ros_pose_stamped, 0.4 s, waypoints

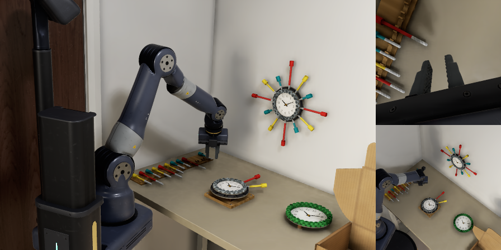R 528 -167 892, 32 11 -94, 35 -94 1, 24. Camera -1163 -767 1607, 88 37 -31, 40 -92 4
pose: {position: {x: 0.5277, y: -0.1671, z: 0.8922}, orientation: {x: -0.969, y: -0.177, z: -0.167, w: 0.027}}
gripper: {position: 0.0243}

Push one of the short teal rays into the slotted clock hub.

pose: {position: {x: 0.5653, y: -0.0526, z: 0.8722}, orientation: {x: -0.862, y: -0.479, z: -0.146, w: 0.082}}
